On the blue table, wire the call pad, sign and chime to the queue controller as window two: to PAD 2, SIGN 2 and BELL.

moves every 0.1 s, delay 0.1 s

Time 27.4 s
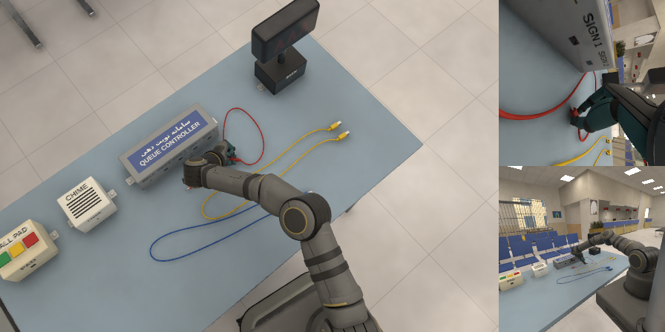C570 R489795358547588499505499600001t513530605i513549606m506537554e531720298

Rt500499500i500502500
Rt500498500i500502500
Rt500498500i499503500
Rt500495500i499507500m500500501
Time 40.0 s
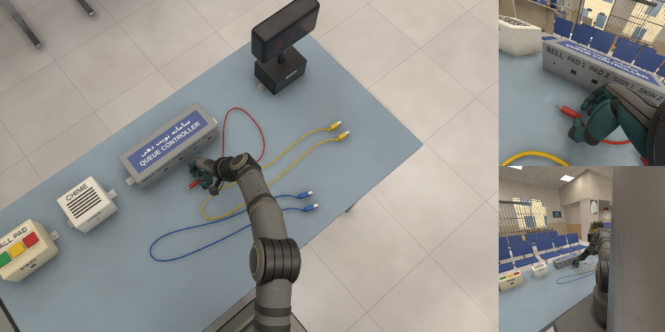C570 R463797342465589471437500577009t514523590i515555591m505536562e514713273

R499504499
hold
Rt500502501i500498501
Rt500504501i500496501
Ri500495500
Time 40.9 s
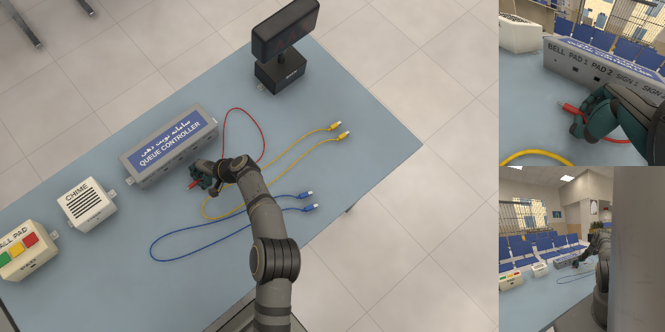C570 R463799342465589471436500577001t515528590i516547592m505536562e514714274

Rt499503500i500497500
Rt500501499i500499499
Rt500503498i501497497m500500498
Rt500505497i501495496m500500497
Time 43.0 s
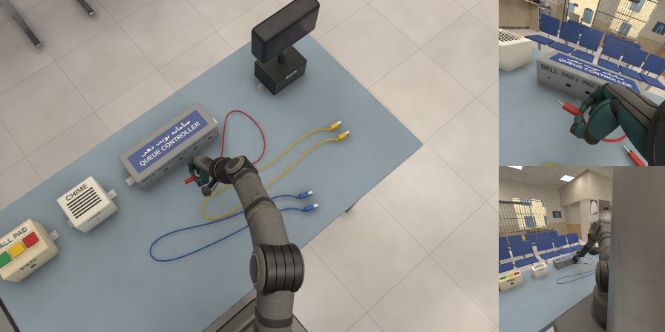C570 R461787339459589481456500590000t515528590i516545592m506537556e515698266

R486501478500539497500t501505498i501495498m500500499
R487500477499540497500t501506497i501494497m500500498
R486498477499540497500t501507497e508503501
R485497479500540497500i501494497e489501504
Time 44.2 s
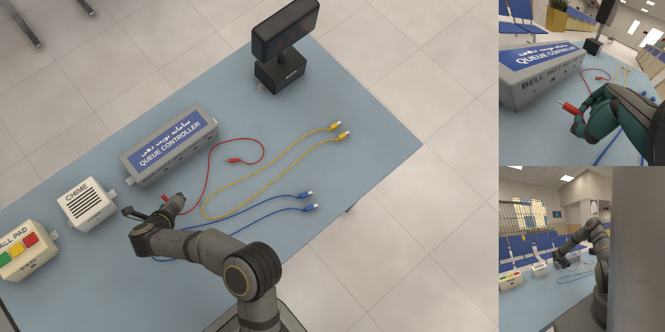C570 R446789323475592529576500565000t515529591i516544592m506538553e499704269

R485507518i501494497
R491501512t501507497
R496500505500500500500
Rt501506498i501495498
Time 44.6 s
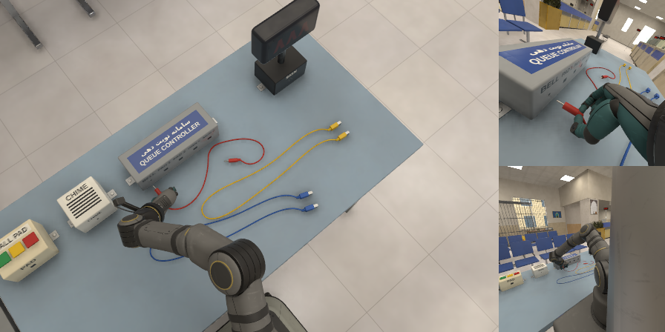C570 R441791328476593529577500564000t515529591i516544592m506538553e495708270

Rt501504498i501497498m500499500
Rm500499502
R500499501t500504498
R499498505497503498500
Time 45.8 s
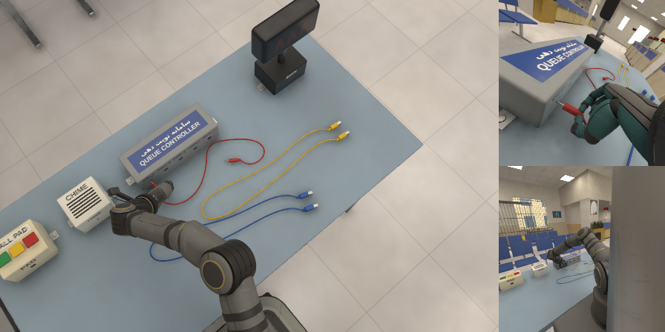C570 R439791332481595525580500560000t514529591i516545592m506537555e491713270

Rt502505498i501495498
R498500502i501494498m500500499
Rt502506497i501494497
Rt502507497i500493496m500500498
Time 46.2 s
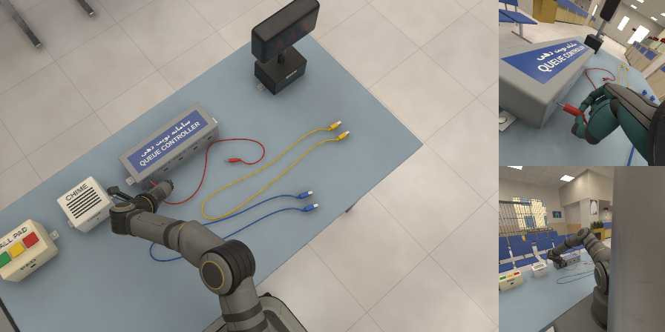C570 R439791332481595525580500560000t513529591i516545592m506537556e491713270

Ri501492496
R500500499m500501499
R502500496
R505500494i501493496
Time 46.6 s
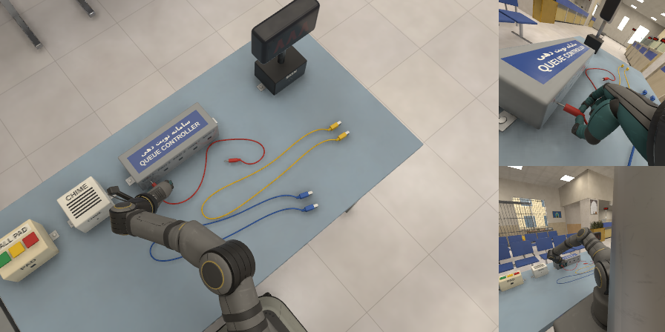C570 R439791332481595525580500560000t513529591i516545592m506537554e491713270

R507499492t502507497i500494497m500500499
R507499492t502505498i500496498
R505499493t502504498i501497498m500499501e507498501
R503500498m500499502e504500501
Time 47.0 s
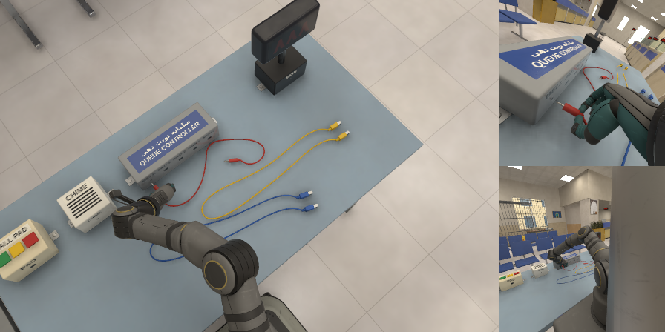C570 R441791329481595525580500560000t513529591i516544592m506538553e493710270

R500500501m500499503e501502501
R498499503
R498499503
hold
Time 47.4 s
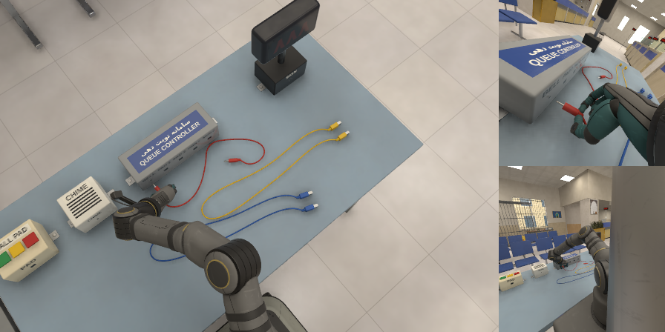C570 R441791329481595525580500560000t514528591i516544592m506537555e493711271

hold
R500500500
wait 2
R498500502498503499500
R496500504497504498500
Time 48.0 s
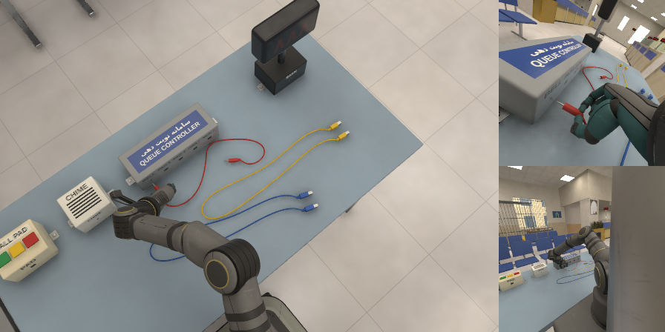C570 R441791330481595525580500560000t514528591i516544592m506537556e493711271

R496500504497504498500
R497500503
R498500503
R497500504
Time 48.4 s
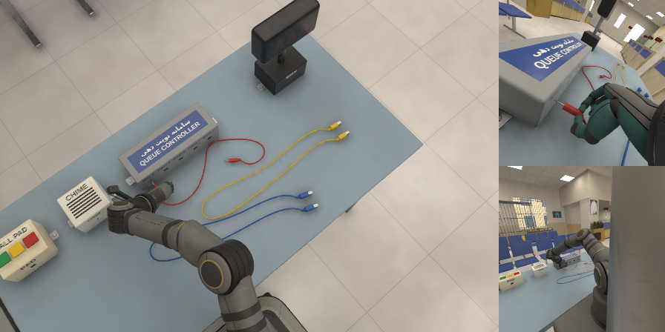C570 R439791331484596523582500557000t514528591i516544592m506537556e490714271

R497499504
R497499504
hold
R499500502
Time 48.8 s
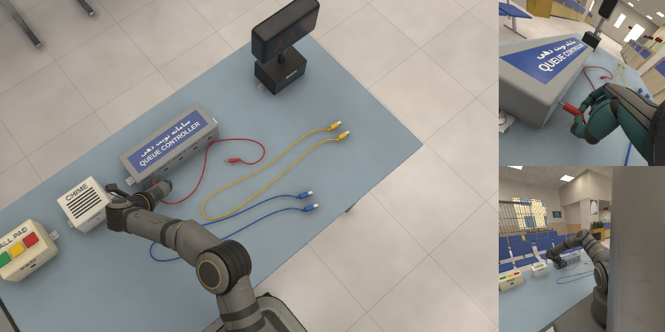C570 R438791332484596523582500557000t514529591i516545592m506537556e489715271

Rt501505498i500495498
Rt501506498
Rt501506497i501494497m500501499
Rt502507497i502493496m500501498
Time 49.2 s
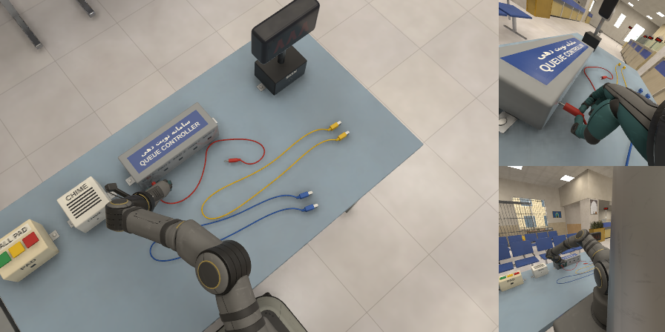C570 R438791332484596523582500557000t514529591i516545592m506537556e489715271

R498500502t502508497
R497500504m500500498
R494500506
R494499507
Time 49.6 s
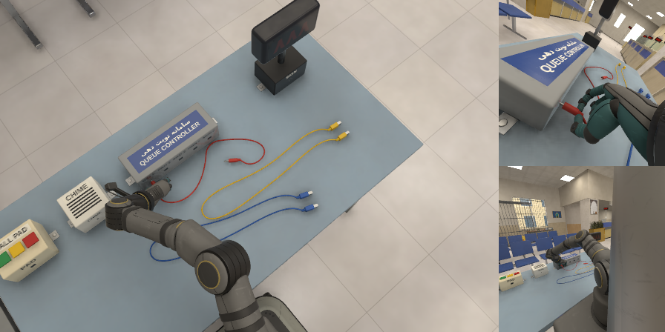C570 R438791333484596523583500556000t515529591i519545593m506538553e488716271

R492499507
R491499508
hold
hold
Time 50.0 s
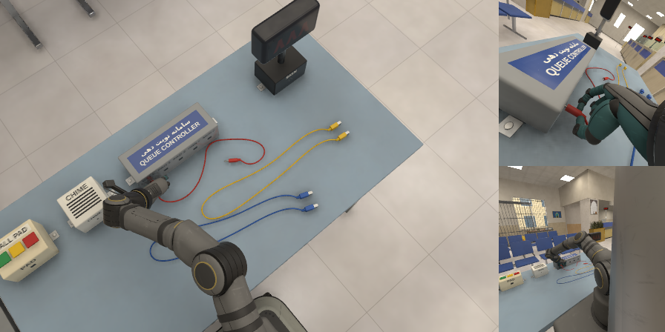C570 R437791334484596523583500556000t511529591i520546593m506538553e487718271

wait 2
R499500501
R500499501
R501499500
R501499499
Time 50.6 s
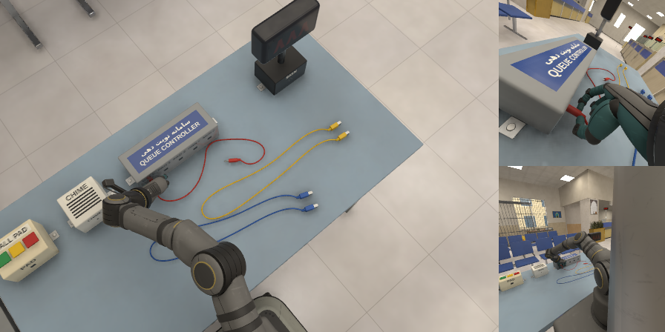C570 R436791335484596523583500556000t511529591i520546593m506538553e486718271

hold
hold
Rt502507497i497493496
Rt502505498i497494497
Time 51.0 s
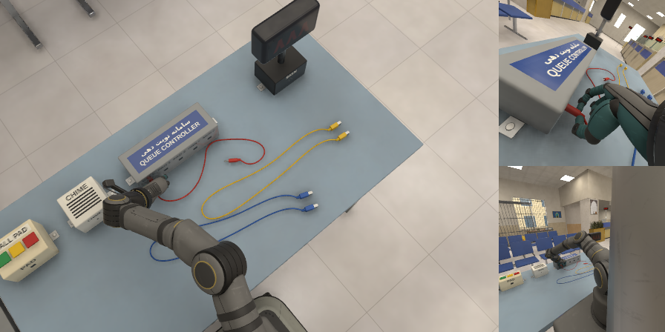C570 R436791335484596523582500557000t512529591i520546593m506538553e487717271

Rt502504498i498495497m500500501
R501500500t502503499i500496498
Rt500501499i500499499
Rt499500500i501501500m500500499
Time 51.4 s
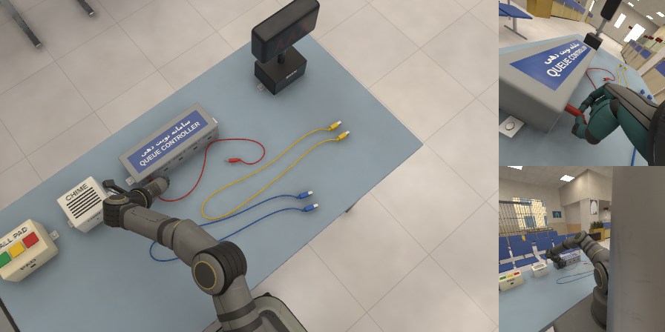C570 R437791334484596523582500557000t512529591i516546593m506538554e487717271

Rt499499500i501502500m500500499
Rt500498500i501502500
Rt500497500i500502500
Rt501494500i500507500m500500502
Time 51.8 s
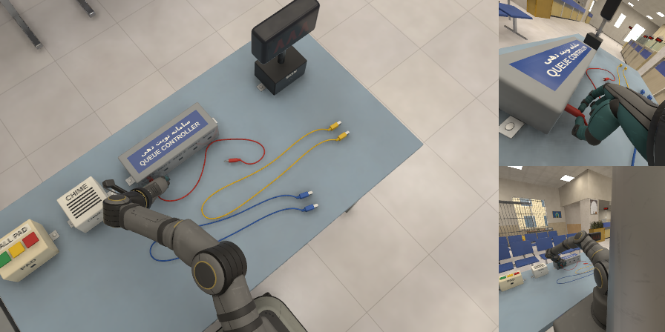C570 R437791335484596523582500557003t511527591i517548593m506538553e487717271

Ri499508499m500499505
Rt502498500i498506499m500500505
Ri498502499m500500505
R501499500t502501499m499500505
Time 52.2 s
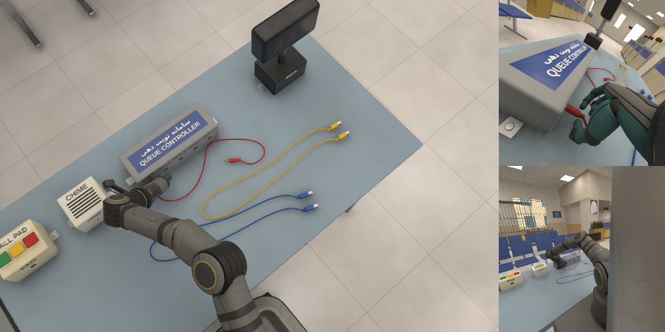C570 R437791335484596523582500557011t512522591i516555592m506537557e487717271

R502495498
R503490496
R504482494m500500501
R505475492
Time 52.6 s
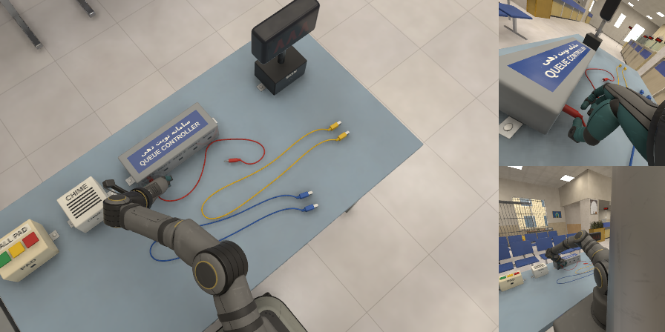C570 R437789334484596523582500557010t514523590i515556592m505537562e488715270

R507466491
R510463492500499500500
R521474502501491501500
R535492514502482502500
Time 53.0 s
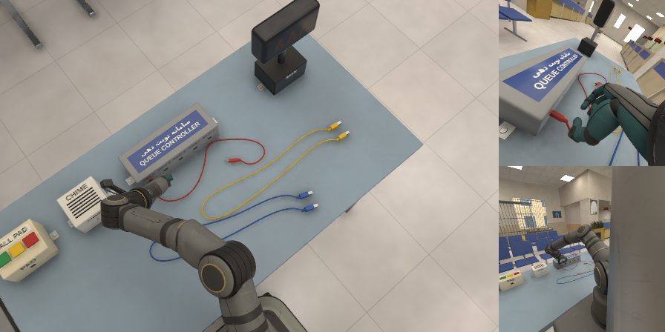C570 R439779331484596523582500557010t514523590i514556592m505537562e492708269

R550506525503472503500e559480496
R560511531504466504500e567485493
R566513534503462506500e571493490
R568514535503461506500e567502489
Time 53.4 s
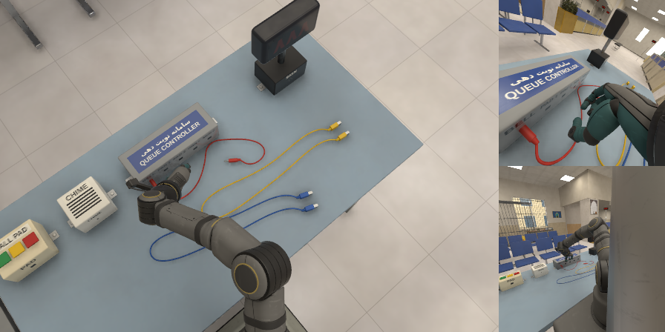C570 R454778338474594521562500578010t514523590i514556592m505537562e510700267

R560512531502465506500e556510492
R550510526502471505500e544517495
R541508523501476505500e541529499
R539512523501477505500e548554501
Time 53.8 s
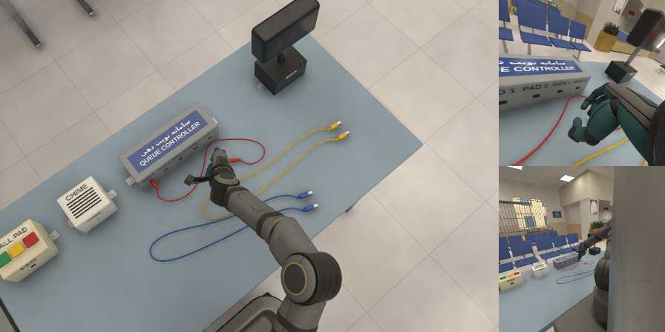C570 R476783349462592508523501597010t514523590i514556592m505537562e531702264

R539515524501476505500e550579500
R537519521501479504500e536580499
R531521516501486503500e516559500
R519518509501493501500e504532500
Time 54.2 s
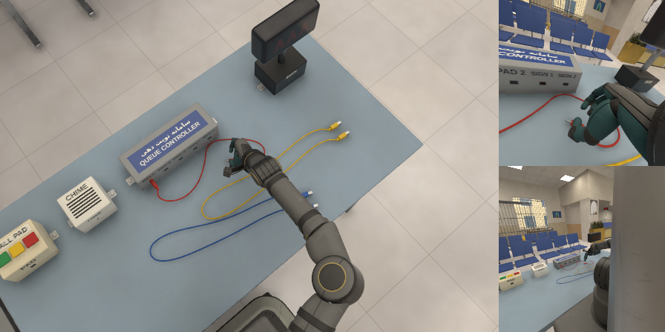C570 R491788358455589496492501600010t514523590i514556592m505537562e548730265

hold
hold
R500500500
hold
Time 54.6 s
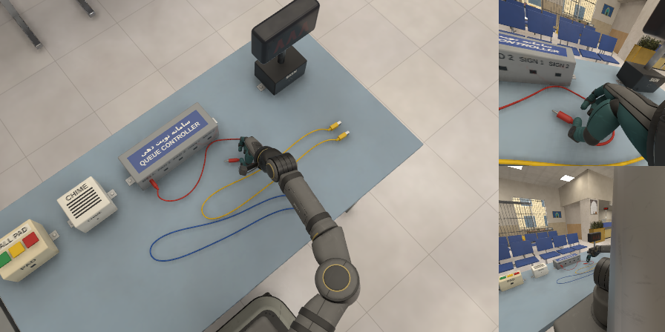C570 R494792360455589495489500599010t514523590i514556592m505537562e548734265

hold
R498505499
R496513498500501500500
R495518498
R495517498500501500500
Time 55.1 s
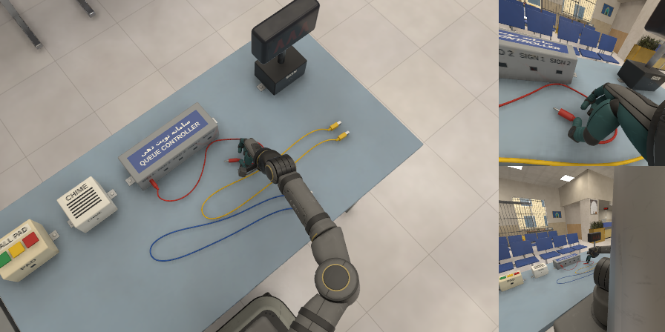C570 R493796359455589495489500599010t514523590i514556592m505537562e548735265

R496512499
hold
R499502500
hold
Rt500505500i500495500
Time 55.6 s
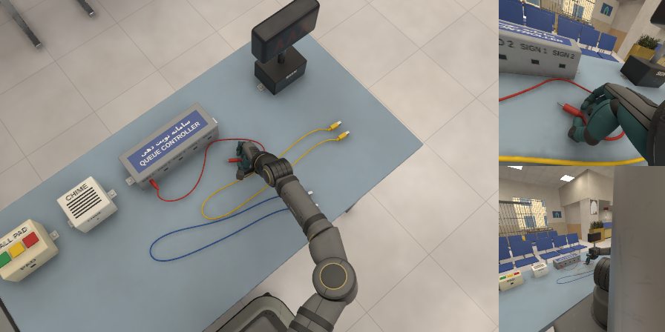C570 R493799359455589496490500599010t514523590i515555591m505537562e547736265

hold
hold
Ri501495500
hold
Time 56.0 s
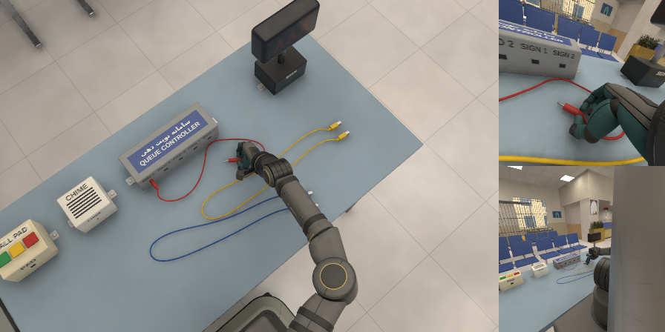C570 R493799359455589496490500599003t515528590i515550591m505537562e547736265

Rt500501500i501496500
Rt499502501i500496501
Rt500503501
Rt500500499i500499499
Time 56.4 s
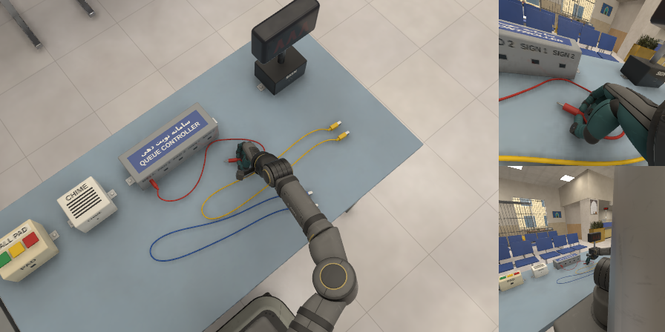C570 R493799359455589496490500599000t515529591i516546592m505537562e547736265

Rt500503498i500497497m500500498
Rt500505497i501495496m500500497
Rt500505498
R500499500t500506498i501494498m500500497
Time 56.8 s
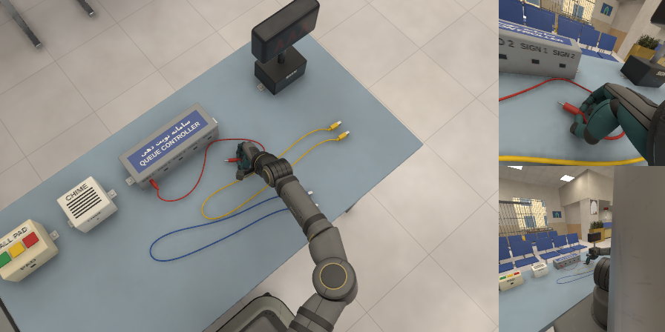C570 R493799359455589496490500599000t515529590i516546591m505537560e547736265

R500497501
R501493501m500500497
R501488500t500504498i501496498
R502483500t500502499i500498499m500500497
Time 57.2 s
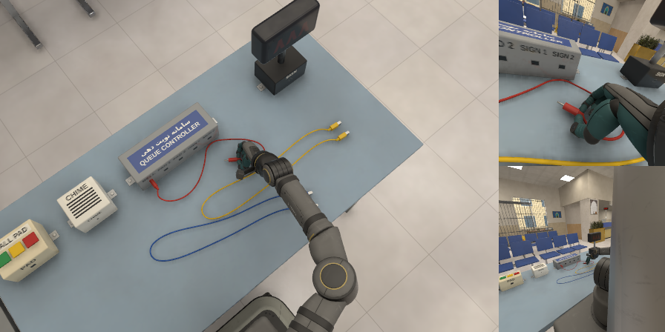C570 R493797359455589495490500599000t515529590i516546592m505537556e547735265

R502479500m500500499
R503477501t500503499
R502478500
R501484500
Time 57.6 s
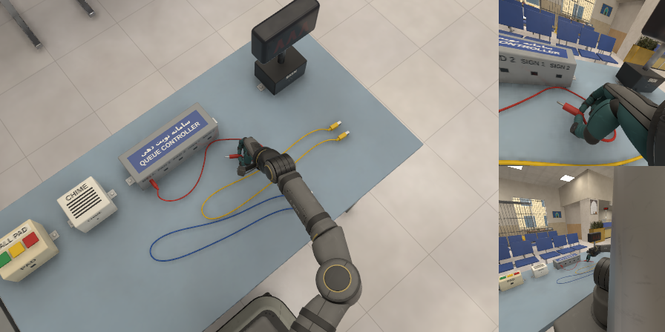C570 R494790359455589496490500599000t515529590i516546592m505537555e548732265

R500491500
R500497500
hold
hold
R487499491500504500500
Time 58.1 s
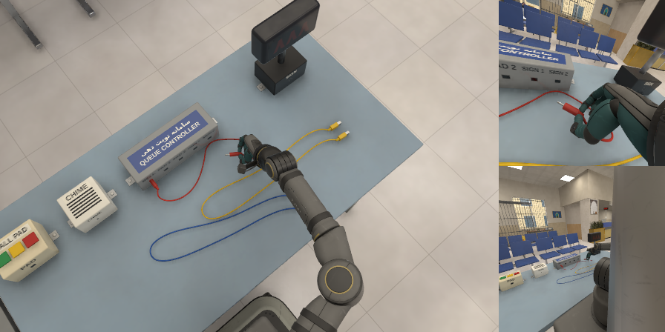C570 R494787359455589495490500599000t515529590i516546592m505537555e549730264

R475499480500509500500
R465499472500512499500
R464500469500513499500
R462500468499513500500m500500501e467447499
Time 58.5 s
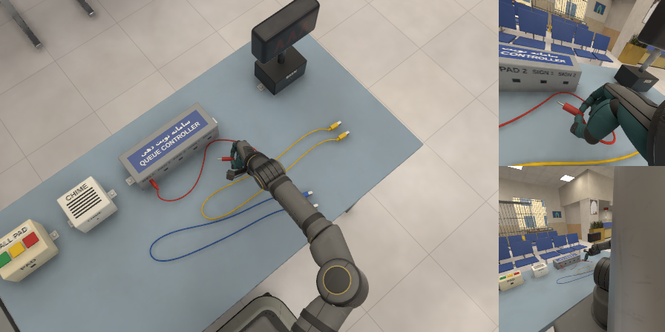C570 R487787353455589500499500600000t515529590i516546592m505537555e547719263

R457500462498515500500e478469499
R450499458499518500500e487491503
R444498455500520500500e484499508
R439497453501521500500t501504498i501496498e472501514
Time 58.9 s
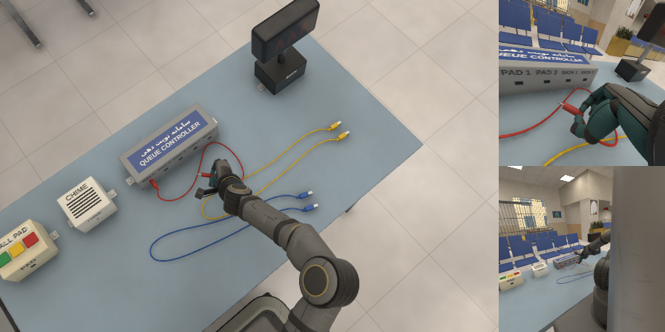C570 R472787340457590506516501599000t515529590i516546592m505537556e538706263

R438498450500522500500t501505498i501495498m500501499e460502518
R438498449500522499500i501495497m500501498e448504519
R438499449499522499500t500506497i501494497e439508518
R438499450499522499500t500507497m500500498e432513515
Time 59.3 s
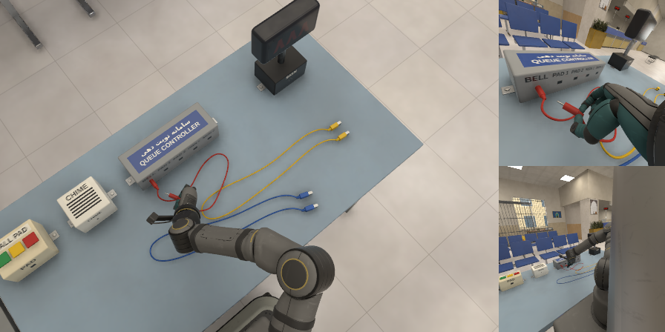C570 R451786323460590518542500591000t515529590i516545592m505538555e525706269

R438499450499522499500i501494497e426517509
R439499450499522499500t501507497e423521502
R441501454499520499500i501494497
R445504461499518499500
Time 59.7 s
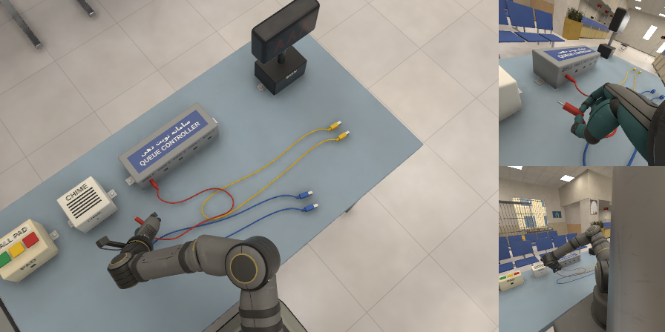C570 R426786302468590529568500574000t514529590i516545592m505538553e493714271

R455510480500513499500
R466516500500507500500
R477514515
R483508518
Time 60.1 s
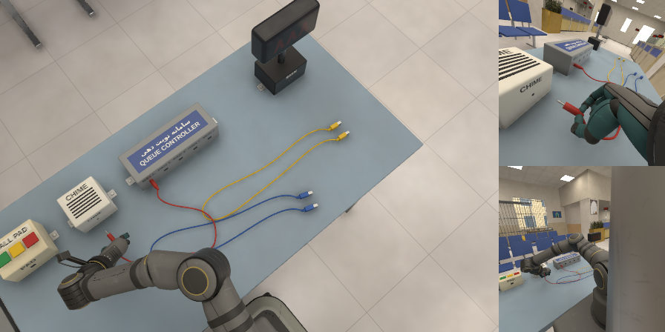C570 R412789296474591533578500563000t514529591i516545592m505537553e478720267

R490502513500500500500
hold
Rt501505498i501495498
Rt501503499i501497499
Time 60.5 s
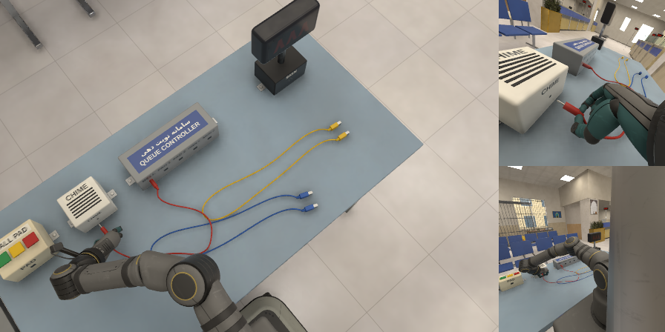C570 R407791300474591533578500562000t514529591i516545592m505537553e474724265

Rm500500501
R500500501t501504498m500500502
R500499502497501498500
R499499504493503495500
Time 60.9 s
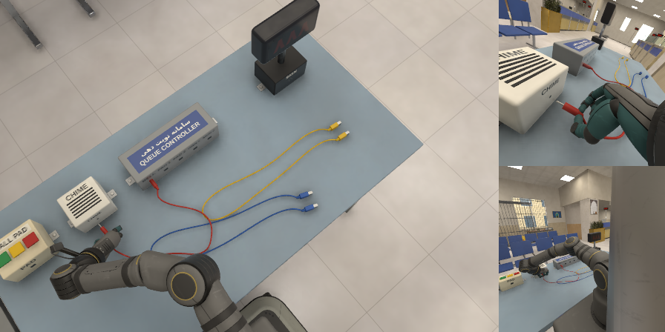C570 R407791300474591533578500562000t514529591i516545592m505537554e474724265

R498498506491504494500
R497498506492503494500
R498499504495502496500
hold
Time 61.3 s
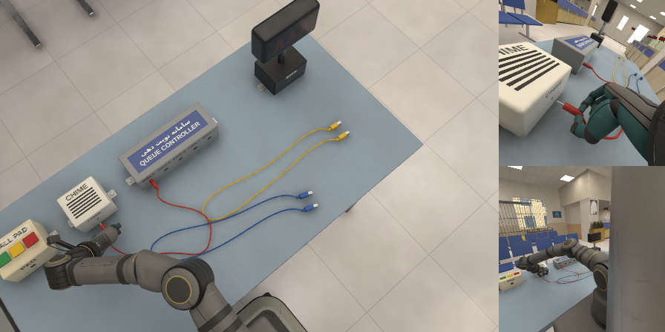C570 R406791302482595524581500559000t514529591i516545592m505537555e469726263

hold
hold
hold
R500499502500501500500
R499499503499502500500
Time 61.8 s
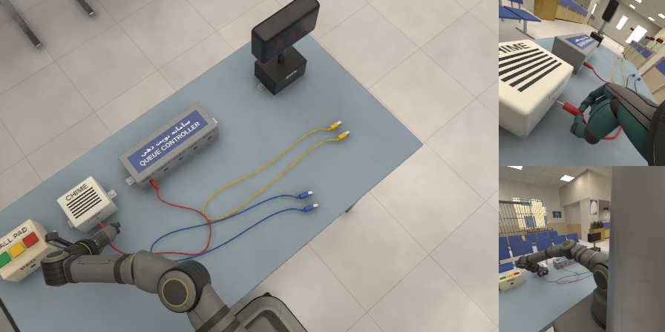C570 R406791302483596524581500559000t514529591i516545592m505537555e469727263

R498499504
R498499504
R497499504
R497500504
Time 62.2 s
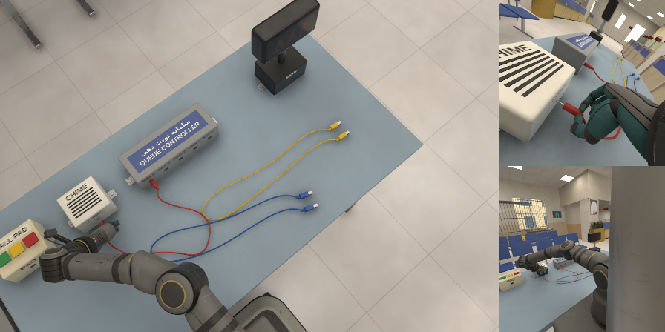C570 R405791303484596523582500557000t514529591i516545592m505537555e468728262

R498500503
hold
Rt501505498i500496498m500500501
Ri500495497
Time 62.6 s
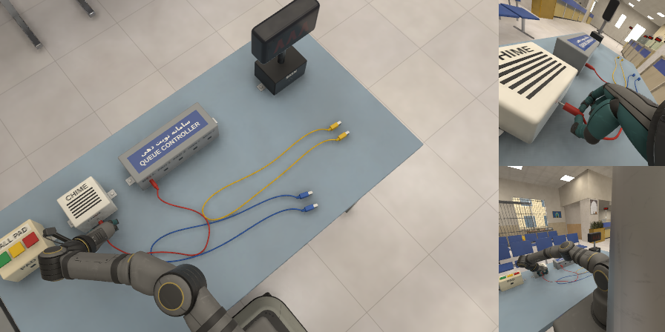C570 R405791304484596523582500557000t514529591i516545592m505537555e467728261

Rt501506497m500500499
R500499501t501507497i501494497m500500498
R499499503i501493496
R497499504t502508496
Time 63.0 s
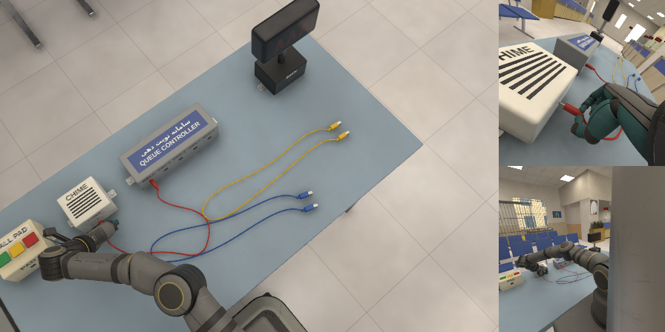C570 R404791304484596523582500557000t514529591i516545592m505537554e467728261

R495500506m500500499
R494500507
R495500508
R494499508
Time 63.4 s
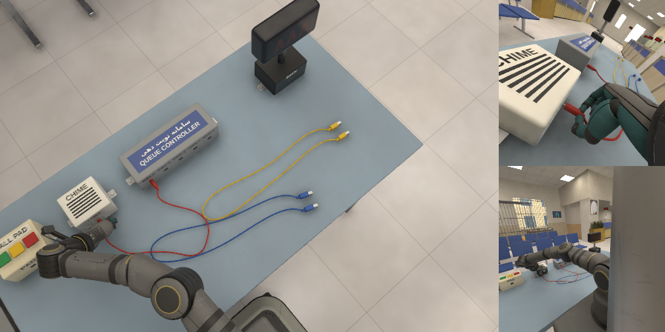C570 R403791306484596523582500557000t513529590i516545592m505537553e465730259

R495500507
hold
hold
R499500503
R500500501
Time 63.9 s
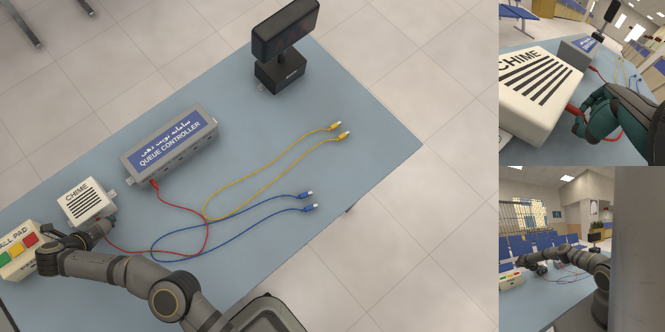C570 R402791306484596523582500557000t513530590i516546592m505537553e464731258

R501500500
R502499499
R502499499
hold
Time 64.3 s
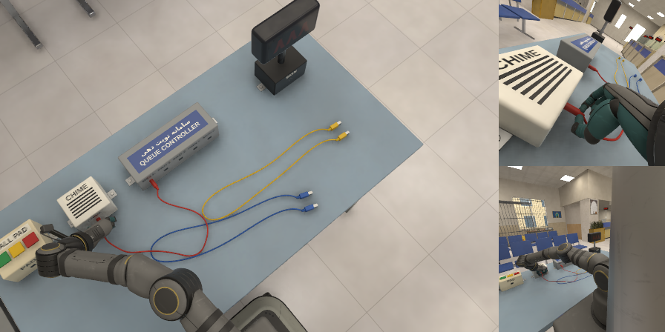C570 R403791306483596523582500557000t514529591i516545592m505537553e465730259

Rt501505498i501495498
Rt500504499i500497499m500500501
Rt500504498m500500502
Rt501504498i501496498
Rm500500502
R501500500
hold
R501500500
